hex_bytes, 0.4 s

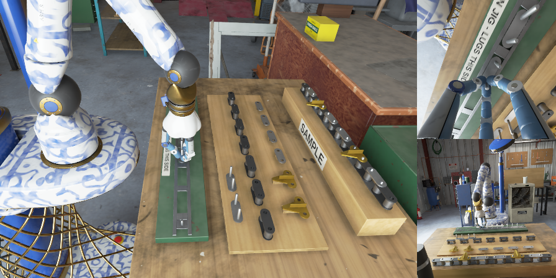R -46 488 575, -1 99 11, 100 1 5, 3, tips 0 -9 146, 8 4 146, -9 5 146. Base. Camera 533, 3 60 80, 100 -5 0

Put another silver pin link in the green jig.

8218027FF7F57FF833FFF800800800800800800800800800800800800
